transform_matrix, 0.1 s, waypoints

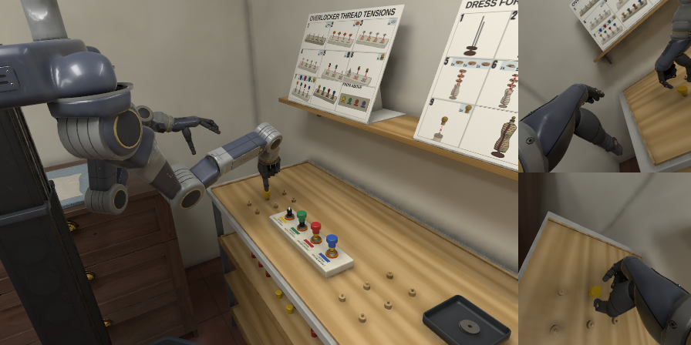R 533 141 72, 0 0 -100, 41 91 0, 25, tips 15 19 124, 15 74 125, 6 44 74, -10 40 66, -22 39 59. L 399 352 201, 50 -1 -87, -87 0 -50, 96, tips 15 12 123, 21 -106 124, 4 -106 125, -13 -107 122, -28 -104 102. Base. Camera 93 -819 589, 36 84 -41, 90 -43 -8
right matrix: -0.911 0.412 -0.001 0.533 0.412 0.911 0.001 0.141 0.001 0.001 -1.000 0.072; gripper: 0.025; thumb: 0.015 0.019 0.124; index: 0.015 0.074 0.125; middle: 0.006 0.044 0.074; ring: -0.010 0.040 0.066; little: -0.022 0.039 0.059
left matrix: -0.004 -0.867 0.499 0.399 -1.000 0.002 -0.005 0.352 0.004 -0.499 -0.867 0.201; gripper: 0.096; thumb: 0.015 0.012 0.123; index: 0.021 -0.106 0.124; middle: 0.004 -0.106 0.125; ring: -0.013 -0.107 0.122; little: -0.028 -0.104 0.102
base: 0.000 0.000 0.000

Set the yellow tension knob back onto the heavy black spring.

right matrix: -0.906 0.424 0.006 0.532 0.424 0.906 -0.003 0.141 -0.006 0.000 -1.000 0.058; gripper: 0.024; index: 0.014 0.074 0.125; little: -0.021 0.039 0.058
left matrix: -0.003 -0.871 0.492 0.399 -1.000 0.003 -0.002 0.351 0.000 -0.492 -0.871 0.201
